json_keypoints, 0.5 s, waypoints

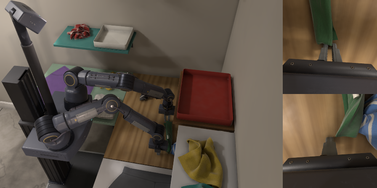R 609 -24 763, 2 5 -100, 100 -5 2, 0. L 635 244 766, 3 -7 -100, -100 5 -3, 11. Base. Camera 681 -927 2154, -13 70 -70, 99 16 -2
{"right": {"points": [606.4, -30.3, 882.4, 599.0, -23.9, 762.4, 618.9, -25.0, 762.8]}, "left": {"points": [632.2, 252.1, 886.0, 619.8, 244.4, 765.8, 650.9, 242.7, 766.8]}, "base": [0.0, 0.0, 0.000]}

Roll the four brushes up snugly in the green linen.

{"right": {"points": [606.4, -30.6, 881.9, 598.8, -24.2, 761.9, 618.8, -25.3, 762.3]}, "left": {"points": [632.2, 251.9, 886.0, 621.4, 244.4, 766.0, 649.3, 242.7, 766.8]}}
